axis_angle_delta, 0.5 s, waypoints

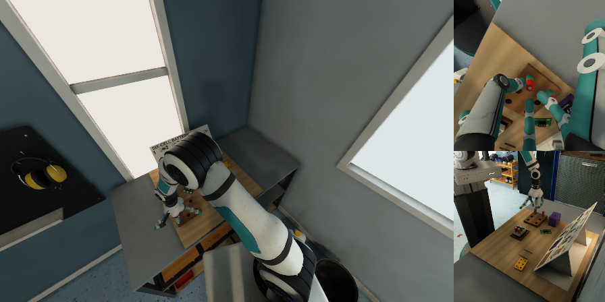R 427 341 901, 0 0 -100, 99 14 0, 29, tips 0 -23 147, 112 -37 129, 13 18 147, -13 19 146, -113 -37 129. Base. Camera 21 170 1739, 69 -17 -70, -23 -97 0

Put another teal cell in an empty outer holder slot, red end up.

position: -0.1 0.1 -1.9; gripper: 1.3; thumb: 0.0 0.8 0.0; index: 0.0 0.0 0.1; middle: -0.4 -0.7 0.0; ring: 0.4 -0.6 0.0; little: 0.1 0.0 0.0
base: 0.0 0.0 0.0
